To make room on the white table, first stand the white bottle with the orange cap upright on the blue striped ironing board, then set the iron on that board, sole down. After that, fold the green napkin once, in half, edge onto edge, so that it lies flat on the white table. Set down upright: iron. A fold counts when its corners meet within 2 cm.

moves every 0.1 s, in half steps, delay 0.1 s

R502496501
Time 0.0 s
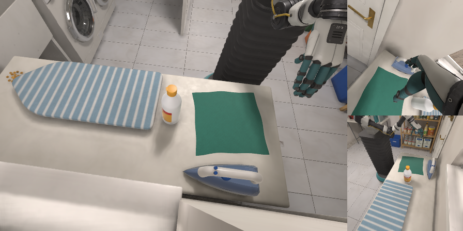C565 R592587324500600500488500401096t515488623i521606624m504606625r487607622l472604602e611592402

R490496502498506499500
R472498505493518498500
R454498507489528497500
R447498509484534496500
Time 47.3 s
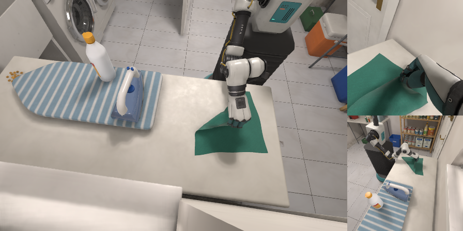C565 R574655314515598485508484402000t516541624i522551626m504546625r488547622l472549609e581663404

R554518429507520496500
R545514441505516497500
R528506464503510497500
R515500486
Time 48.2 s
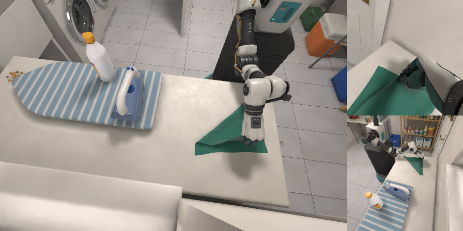C565 R585659300517598489494490401000t516541624i522551626m504546625r488547622l472549609e595654396

R474510455498530499500
R476510452497532497500
R476512452497534497500
R476512452497534497500
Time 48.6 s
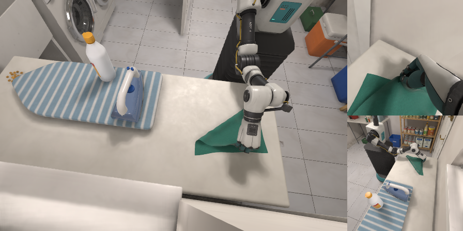C565 R580662291516597485476489404000t516541624i522551626m504546625r488547622l472549609e595650393

R477510458498530499500
R481508466496524499500
R489502480498514499500
R497498495498506500500
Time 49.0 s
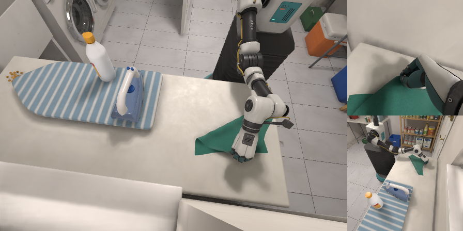C565 R575665282515597480456488411000t516541624i522552626m504546625r488547622l472549609e594644389

hold
hold
hold
hold
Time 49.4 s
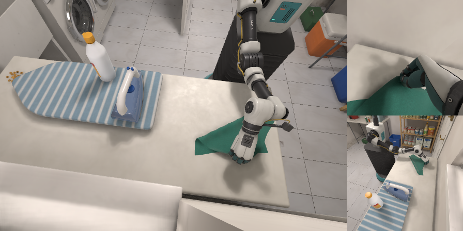C565 R575665281514597479454488412000t516541624i522552626m504546625r488547622l472549609e594643389

R476496504502512493500
R451492508507522488500
R430490517507526488500
R428490526506522490500
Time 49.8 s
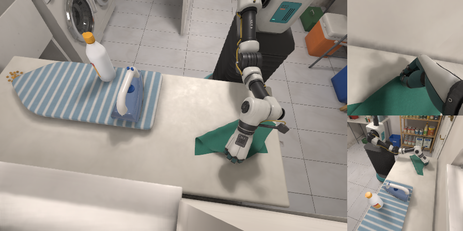C565 R568664282517597481445493417000t516541624i522552626m504546625r488547622l472549609e591642388

R428492534505518495500
R432490540506514499500
R442492539504510501500
R453492534505508503500
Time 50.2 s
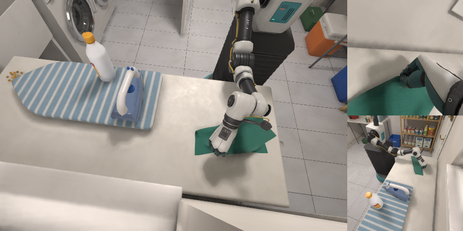C565 R554664289518597482436498423000t516541624i522552626m504545625r488547622l472549609e584643389

R472494521
R490494509
hold
hold
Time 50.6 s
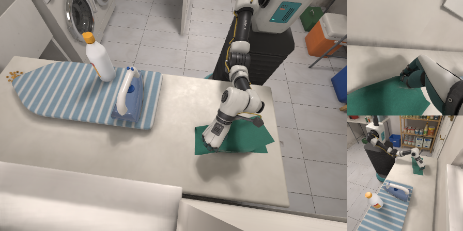C565 R548663292517597483434499425000t517542624i522552626m504545625r488547622l472549609e580645391

hold
R480500511500506502500
R460504520501510506500
R449510525502510510500
R456514521500510510500
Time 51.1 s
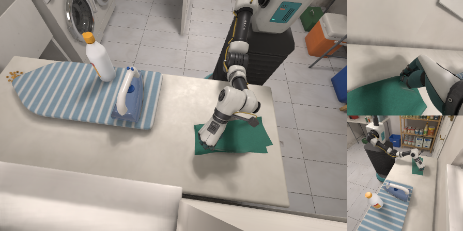C565 R543664294514598483431497428000t517542624i522552626m504545625r488547622l472549609e578646391

R466520511499508511500
R477522500496506509500
R489514499498504507500
R498504500
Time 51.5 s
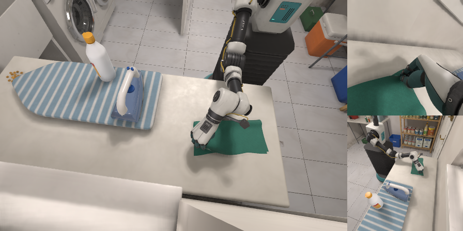C565 R536669295507598482428492431000t517542624i522552626m504545625r488547622l472549609e576648393

hold
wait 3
R502494501
hold
hold
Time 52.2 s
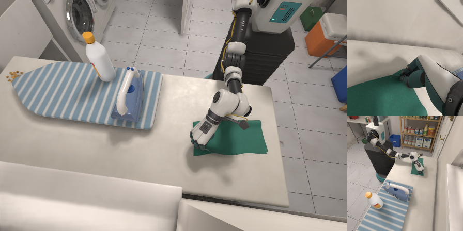C565 R536669295506598482427492432000t517542624i522552626m504545625r488547622l472549609e576649394

hold
R493498498
R486500493
R486498493
hold
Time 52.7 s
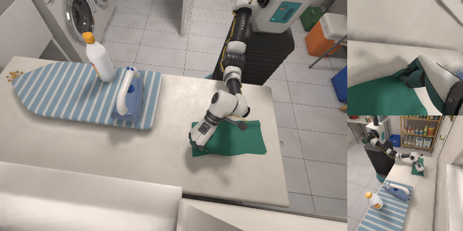C565 R534670294506598482427492432000t517542624i522552626m504545625r488547622l472549609e575647393

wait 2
R503496503
Rt505540476
Rt503529484i497481491m500497496r499504500l499504501
Rt500507496i499498497m500510500r499511500l499511501
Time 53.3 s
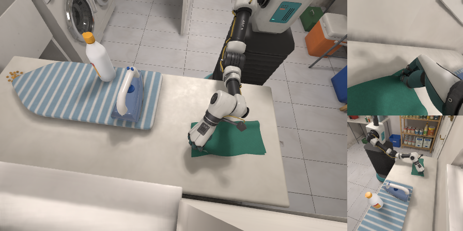C565 R533669294506598482427492432000t517542624i522552626m504545625r488547622l472549609e575647393

Rt498490500i499510499m500515500r500515501l500518501
Rt498486501i498514500m501514501r501510500l501513500
Rt499483502i499511499m501513501r501508500l501506499
Rt500492501i500504500m500506501l501502499
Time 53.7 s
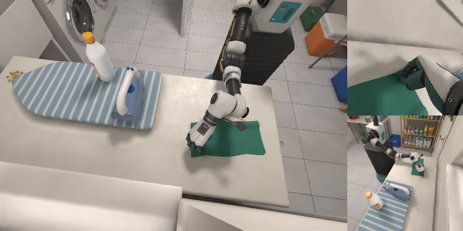C565 R533670294506598482427492432009t515536623i521561625m504559625r487561622l472565610e575647393

Rt500499500
R500496500t500499500i500501500m500502500r500504500l500504500
R495496495m500502500
R486494487t500495500i500504500m500505500r500505500l500505500
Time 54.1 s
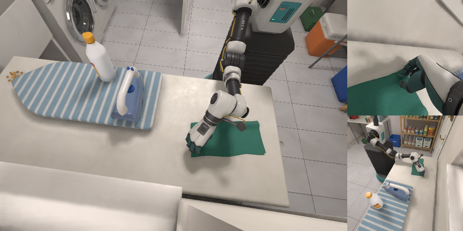C565 R533670294506598482427492432022t515528624i521565625m504565625r488565622l473567609e575647393

R481496482t500496500
R479494481t500495500i500505500m500505500r500505500l500505500
R479492481
R479486481t500496500i500505500m500504500r500504500l500504500
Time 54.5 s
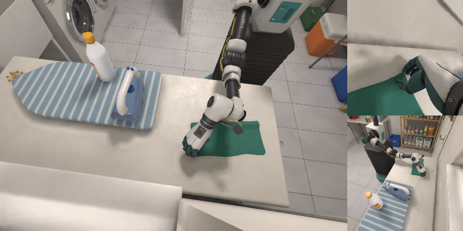C565 R530670290506598482427492432031t515524624i521570625m504570625r488571622l473573609e573641390

R484470485i500503500
R493450496
R511430512
R524426523
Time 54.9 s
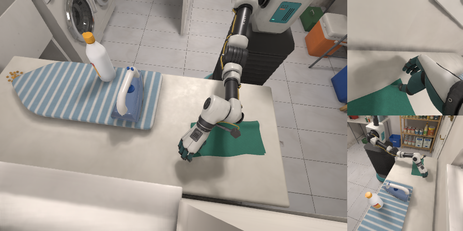C565 R526665287506598482427492432039t514520624i521574625m504574625r488574622l473576609e571633386

R524448521
hold
R503496503
hold
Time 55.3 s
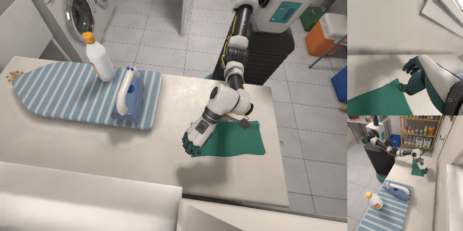C565 R529655290506598481427491432039t514520624i521574625m504574625r488574622l473576609e573635387

hold
R503500503500498502500
R506520509500498506500
R511544512500496510500
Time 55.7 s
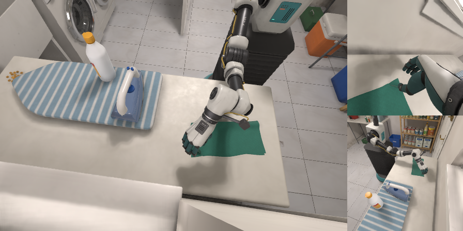C565 R529656290505598482428491431039t514520624i521574625m504574625r488574622l473576609e572635387

R514556513500496510500
R509550510500496508500
R503540503499498504500
R497528497
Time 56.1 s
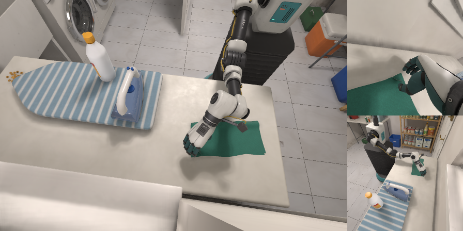C565 R530667292499598482430487430039t514520624i521574625m504574625r488574622l473576609e574643391

R489514488
R482504484
R479498481
R481498480
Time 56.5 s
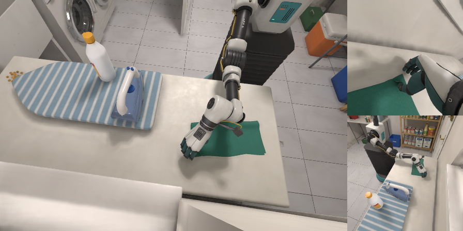C565 R527670289499598482430486430039t514520624i521574625m504574625r488574622l473576609e574641390

R481502480
R484506485
R492504494
hold
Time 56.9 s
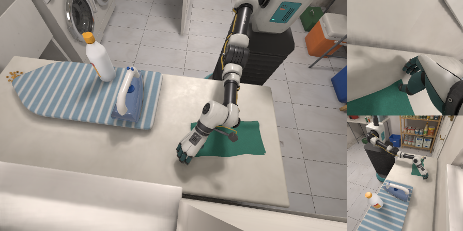C565 R524672285499598482430486430040t515520624i521574625m504574625r488574622l473576609e572631386

hold
Rt501500500
hold
R503482503
R503456505
R512438514500498500500
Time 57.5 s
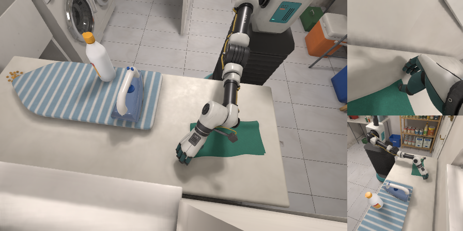C565 R523671285499598482430487430040t515520624i521574625m504574625r488574622l473576609e571630385

R526442529500494500500
R537452540500492500500
R546456550502490500500
R554454559502488500500
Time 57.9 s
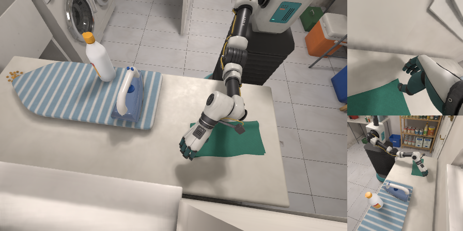C565 R527661289500598482432486427040t515519624i521574625m504574625r488574622l473576609e572637388

R562452567502486500500
R565450572502486500500
R568450574503486497500
R568450574503486497500
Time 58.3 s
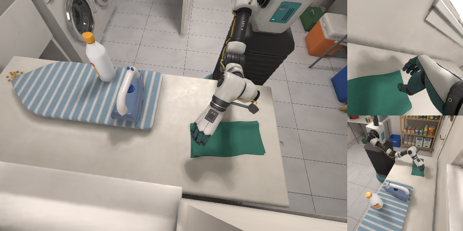C565 R539652302501598482439487422040t515519624i521574625m504574625r488574622l473576609e576649394

R563454569503486497500
R554458559504488499500
R541470541502492500500
R522482521502496500500
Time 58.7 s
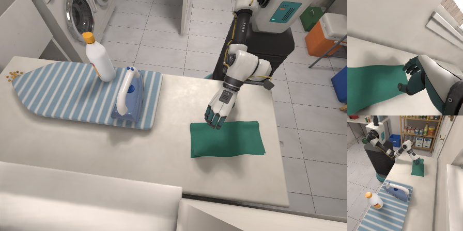C565 R551644315504599484446489416040t515519624i521574625m504574625r488574622l473576609e582654397

hold
hold
hold
R487508483502502501500
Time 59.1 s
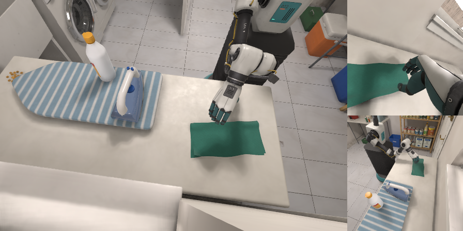C565 R553642318505599485448490415040t515519624i521574625m504574625r488574622l473576609e583654397

R472522464507506502500
R458534447509508504500
R452538442512510505500
R450538440512510505500
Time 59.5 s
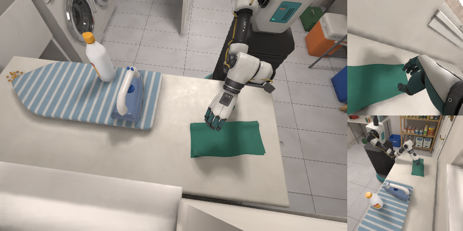C565 R548646312503599489445493417040t515519624i521574625m504574625r488574622l473576609e580651395

R452536440510510506500
R452536442509510504500
R455534445509510504500
R461530452507508504500
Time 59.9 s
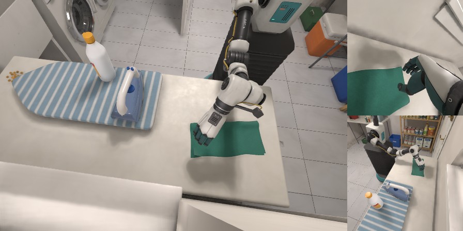C565 R538655299500600498440498420040t515519624i521574625m504574625r488574622l473576609e577640389

R470524462505506505500
R482512478
R494502493
hold
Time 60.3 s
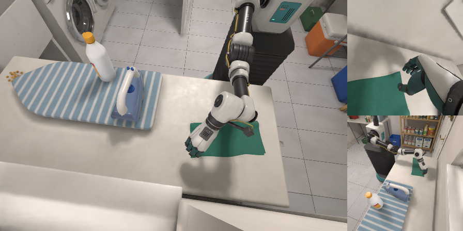C565 R531660291498600503436501423040t515519624i521574625m504574625r488574622l473576609e575626384

hold
hold
R500512508497512503500t500503500i500499500m500499500r500497500l500497500
R499528511495522505500t500512498i500494499m500496499r500494500l500494500
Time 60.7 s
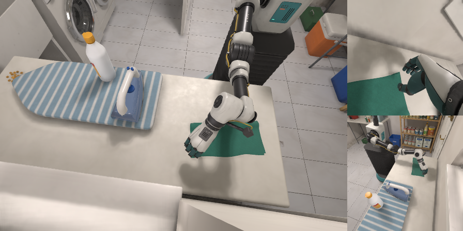C565 R531661291498600502436500423040t515519624i521574625m504574625r488574622l473576609e575627384

R499540511497518505500t500505500i500495500m500495500l500496500
R499534504i500496500m500495500l500497500
R500530500t500506499i500497500m500498500
R500522498t502521494i500489497m500495498
